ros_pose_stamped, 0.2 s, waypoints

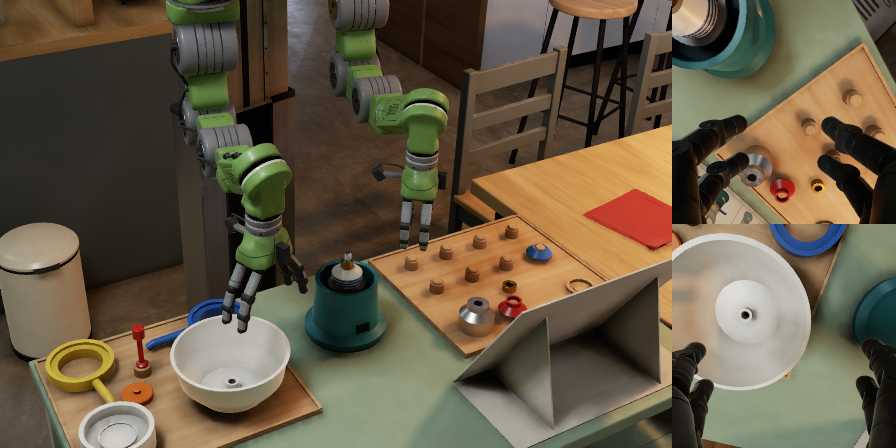R 493 -368 183, 0 0 -100, -14 99 0, 126, tips 18 -74 147, 18 74 147, -18 74 147, -18 -74 147. L 489 -4 176, 0 -1 -100, -64 77 -1, 62, tips 19 39 146, 18 -39 147, -18 -39 146, -18 39 146. Base. Camera 1540 -1131 1144, -64 56 -53, 65 76 2
right_pose: {position: {x: 0.4928, y: -0.3684, z: 0.1834}, orientation: {x: -0.072, y: 0.997, z: 0.002, w: 0.001}}
right_gripper: {position: 0.1261}
right_thumb: {thumb_x: 0.0184, thumb_y: -0.0739, thumb_z: 0.1467}
right_index: {index_x: 0.0184, index_y: 0.0737, index_z: 0.1467}
right_middle: {middle_x: -0.0184, middle_y: 0.0737, middle_z: 0.1467}
right_ring: {ring_x: -0.0184, ring_y: -0.0737, ring_z: 0.1467}
left_pose: {position: {x: 0.4893, y: -0.0036, z: 0.1760}, orientation: {x: 0.341, y: -0.940, z: 0.004, w: 0.000}}
left_gripper: {position: 0.0618}
left_thumb: {thumb_x: 0.0189, thumb_y: 0.0387, thumb_z: 0.1463}
left_index: {index_x: 0.0184, index_y: -0.0391, index_z: 0.1465}
left_middle: {middle_x: -0.0184, middle_y: -0.0391, middle_z: 0.1463}
left_ring: {ring_x: -0.0184, ring_y: 0.0390, ring_z: 0.1464}
base: {forward: 0.0000, left: 0.0000, turn_left: 0.000}

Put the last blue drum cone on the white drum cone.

right_pose: {position: {x: 0.4928, y: -0.3686, z: 0.1834}, orientation: {x: -0.072, y: 0.997, z: 0.001, w: 0.001}}
right_ring: {ring_x: -0.0184, ring_y: -0.0736, ring_z: 0.1467}
left_pose: {position: {x: 0.4974, y: 0.0471, z: 0.1584}, orientation: {x: 0.342, y: -0.940, z: 0.000, w: 0.000}}
left_gripper: {position: 0.0622}
left_thumb: {thumb_x: 0.0189, thumb_y: 0.0384, thumb_z: 0.1463}
left_index: {index_x: 0.0184, index_y: -0.0395, index_z: 0.1465}
left_middle: {middle_x: -0.0184, middle_y: -0.0394, middle_z: 0.1463}
left_ring: {ring_x: -0.0184, ring_y: 0.0392, ring_z: 0.1464}
base: {forward: 0.0000, left: 0.0001, turn_left: 0.000}
